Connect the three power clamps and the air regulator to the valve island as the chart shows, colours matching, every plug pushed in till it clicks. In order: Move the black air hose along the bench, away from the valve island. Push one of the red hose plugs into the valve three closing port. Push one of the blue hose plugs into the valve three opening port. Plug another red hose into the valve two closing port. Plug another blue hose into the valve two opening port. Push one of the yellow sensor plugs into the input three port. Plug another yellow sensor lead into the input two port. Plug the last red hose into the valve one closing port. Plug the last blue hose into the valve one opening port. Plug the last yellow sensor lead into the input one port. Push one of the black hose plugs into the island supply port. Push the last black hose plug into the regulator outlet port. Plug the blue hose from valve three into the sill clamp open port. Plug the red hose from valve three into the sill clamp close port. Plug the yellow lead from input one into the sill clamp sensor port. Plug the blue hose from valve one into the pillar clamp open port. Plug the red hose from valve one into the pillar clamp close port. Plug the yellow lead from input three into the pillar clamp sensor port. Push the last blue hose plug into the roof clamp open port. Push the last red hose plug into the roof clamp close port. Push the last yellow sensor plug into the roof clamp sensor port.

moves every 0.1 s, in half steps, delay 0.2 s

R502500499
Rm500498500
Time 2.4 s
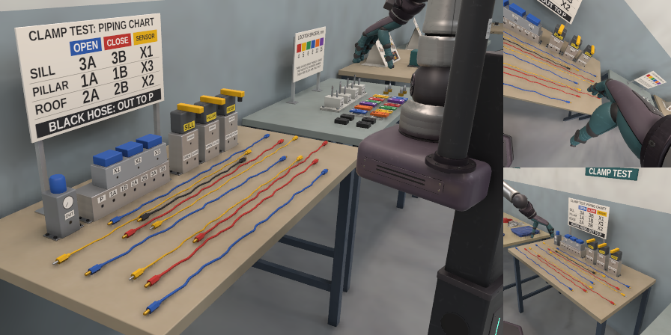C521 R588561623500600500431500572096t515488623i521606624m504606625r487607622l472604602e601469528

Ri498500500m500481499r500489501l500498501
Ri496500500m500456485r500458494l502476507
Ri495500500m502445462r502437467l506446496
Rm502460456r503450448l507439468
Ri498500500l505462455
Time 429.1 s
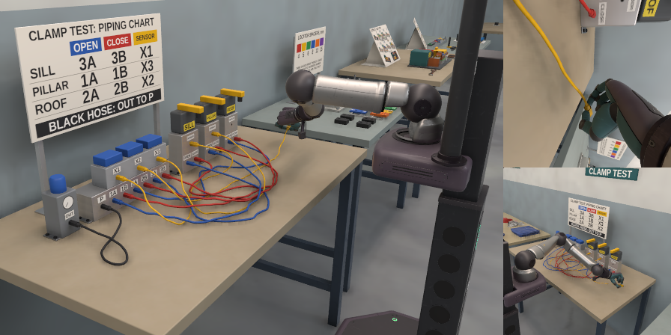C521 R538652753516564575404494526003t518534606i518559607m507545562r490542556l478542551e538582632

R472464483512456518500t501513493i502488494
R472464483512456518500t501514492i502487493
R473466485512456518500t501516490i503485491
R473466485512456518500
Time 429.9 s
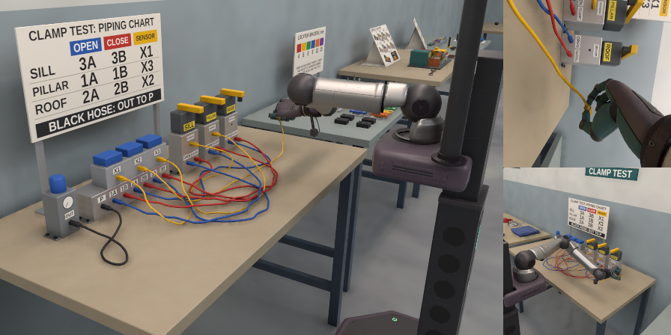C521 R526639747464549579407475473003t517534606i519558608m507545562r490543556l478542550e540586640

R456486454492454511500
R452492447489454509500
R452494442486454508500
R449496441485454506500t503513492i502487492
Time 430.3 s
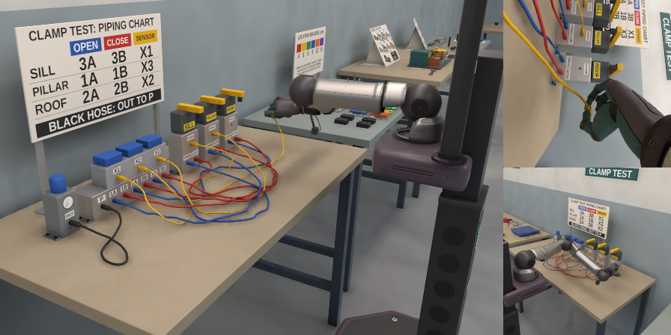C521 R518636741441546567419469451003t516534606i519559608m507545562r490543556l478542550e542588645

R450498439484454504500t503510494i501490494
R448498440484454504500t502510495i501491495
R445502442481454504500t501508496i501492496
R442508450481456499500
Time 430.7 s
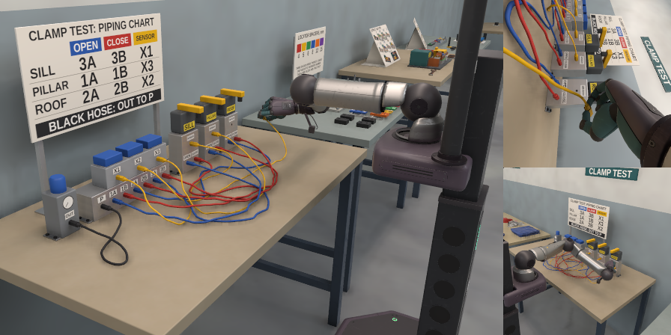C521 R509636730425548546435462434003t518534606i519558608m507545562r490543556l478542550e543588648

R440516462480460493500e514522529
R441522476482466487500e516530532
R448526488485474485500e517528530
R455524493488482486500
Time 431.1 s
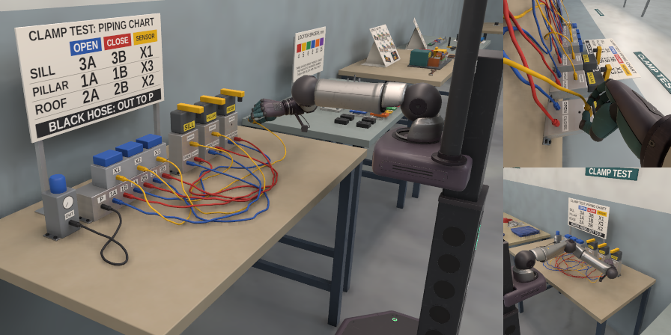C521 R500637722418552524450455426003t518533607i518558608m507545562r490543556l478542550e545590652

R469518497491488489500t501510495
R480512497495492491500t501509495
hold
R497500499
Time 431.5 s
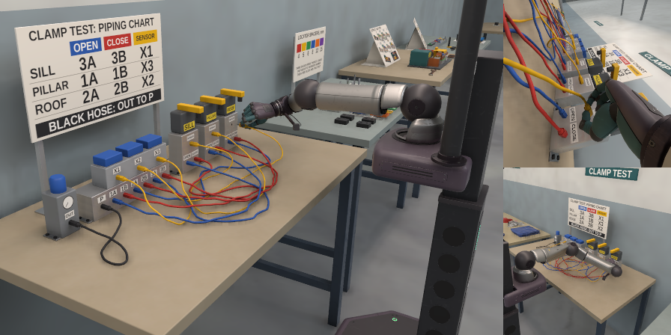C521 R491642720421561508456453423003t518534607i518558608m507545562r490543556l478542550e547594656

hold
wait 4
R500498500498498501500
R497498502497496499500
R492496507496494497500
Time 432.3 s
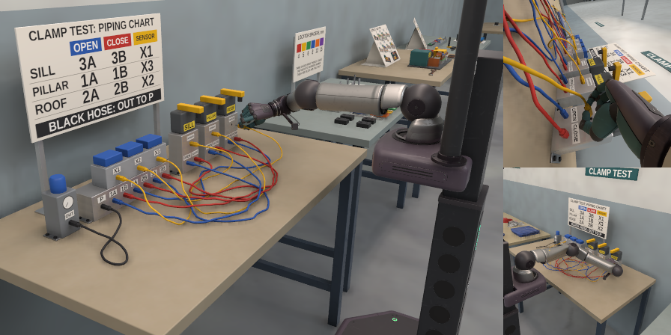C521 R490643720422562507456453423003t518534607i518558608m507545562r490543556l478542550e548594657

R487496510498494497500
R485496511
R484496509
R488498507
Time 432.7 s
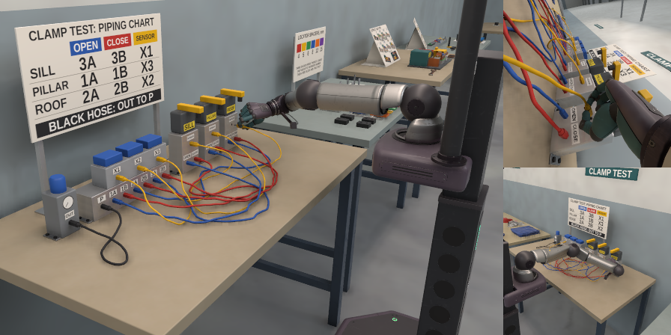C521 R489642721422563504458453423003t518534607i518558608m507545562r490543556l478542550e549595660

R490498506
R491498505
R493498504
R495498503
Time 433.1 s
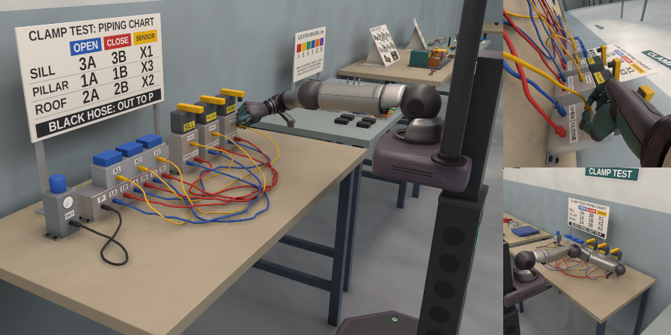C521 R486642722422563503459453422003t518534607i518558608m507545562r490543556l478542550e551595662

Rt500511494i502490495
Rt500513493i502488493
Rt501514492i503487492
Rt501516491i503485491
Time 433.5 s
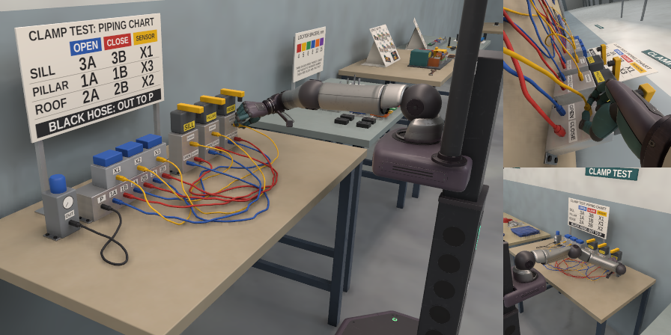C521 R485642723422563503458453422003t518534606i518558608m507545562r490543556l478542550e551595663

Rt501518490i503484490
hold
hold
hold
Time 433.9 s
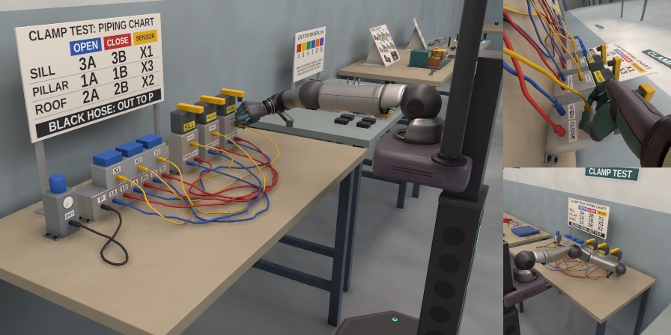C521 R485642723422563503458453422003t519534606i519558608m507545562r490543556l478542550e551595663

R497498499t501520488i502482488
R494500501499500503500t502522485i503479485
R490500503496500505500t502523485
R490500508492502507500
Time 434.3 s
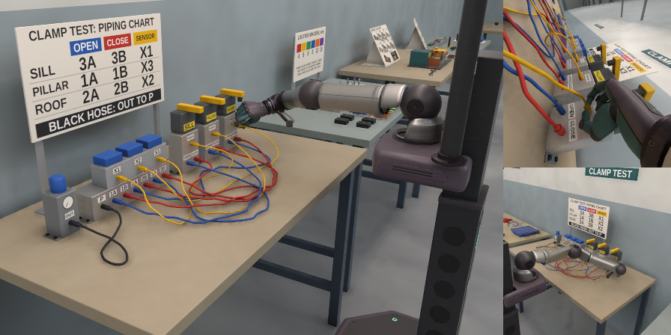C521 R485642723422563503458453422003t518534606i520558608m507545562r490543556l478542550e551595663

R490500510491502509500
R488500511490502510500
R488500511488502511500
R491498512488504511500
